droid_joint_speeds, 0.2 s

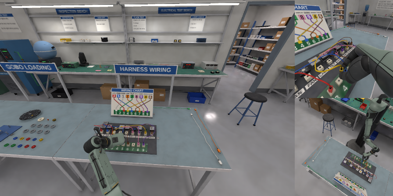R joints -61 21 98 -47 -100 104, 505 434 894, 41 33 -85, 65 -76 2, 3, tips 17 40 148, 22 69 150, 8 54 76, -13 52 68. Torso joints 593. Base. Head 22 32. Camera 113 35 1595, 78 32 -53, 38 -93 0

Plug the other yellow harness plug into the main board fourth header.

[0.00, -0.02, -0.08, 0.02, 0.07, 0.04, 1.00, 0.005, 0.001, 0.000, 0.000, 0.000, 0.000, 0.000, 0.000, 0.000, 0.000, 0.000, 0.000, 0.000, 0.000, 0.000, 0.00, 0.00, 0.00]
